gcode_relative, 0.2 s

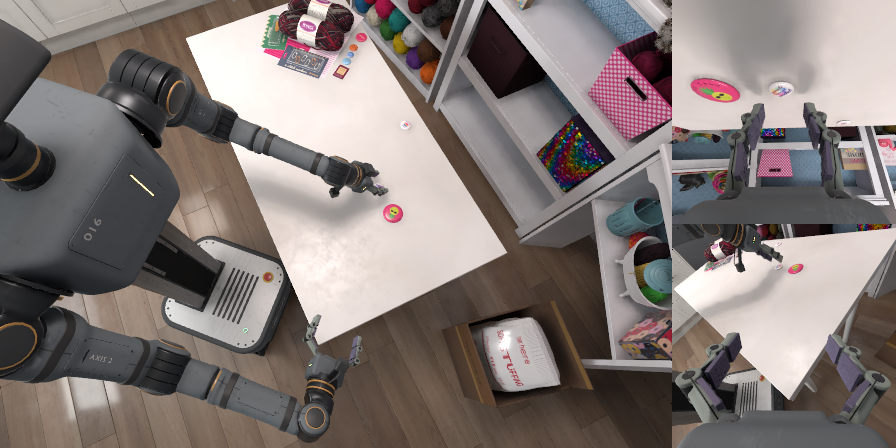R 506 -17 861, -7 90 -43, 94 -10 -34, 106. L 476 434 785, 45 42 -79, -68 73 0, 53. Camera 523 -84 1832, -11 31 -94, 94 34 0

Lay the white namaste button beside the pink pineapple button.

T2 G91 G1 X-4.4 Y-4.1 Z23.6 A0.0 B0.0 C0.0 S80.3
